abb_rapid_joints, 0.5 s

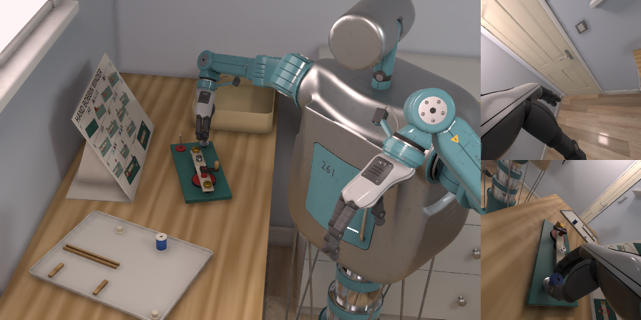R joints -47 46 68 40 101 -96 -124, -14 -673 66, 2 0 -100, 81 59 1, 23, tips 16 27 125, 24 65 126, 7 65 126. L joints 107 55 -51 116 84 -111 54, 426 266 504, 0 0 -100, -100 0 0, 96, tips 15 12 123, 21 -106 124, 4 -106 125. Torso joints 342. Base. Camera 1133 766 1188, -56 -62 -55, -76 65 5
T_ROB_R: MoveAbsJ [-47.0,46.4,68.0,40.4,100.6,-96.0,-123.9], vmax, fine, tool0;
T_ROB_R: g_MoveTo 23.1;
T_ROB_R: Set_thumb [15.9,27.1,125.0];
T_ROB_R: Set_index [23.8,65.3,125.7];
T_ROB_R: Set_middle [6.7,65.0,126.0];
T_ROB_L: MoveAbsJ [106.7,55.5,-51.4,115.5,83.6,-110.9,54.0], vmax, fine, tool0;
T_ROB_L: g_MoveTo 96.0;
T_ROB_L: Set_thumb [15.2,12.0,123.1];
T_ROB_L: Set_index [21.2,-105.7,124.2];
T_ROB_L: Set_middle [4.1,-106.2,125.3];
Set_torso [342.2];
Set_base [0.0,0.0,0.0];

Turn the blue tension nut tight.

T_ROB_R: MoveAbsJ [-50.5,22.5,76.4,76.5,93.3,-65.8,-66.7], vmax, fine, tool0;
T_ROB_R: g_MoveTo 6.2;
T_ROB_R: Set_thumb [17.0,42.8,121.2];
T_ROB_R: Set_index [22.5,58.3,123.5];
T_ROB_R: Set_middle [6.5,57.8,123.1];
T_ROB_L: MoveAbsJ [106.7,55.5,-51.4,115.5,83.7,-110.9,54.0], vmax, fine, tool0;
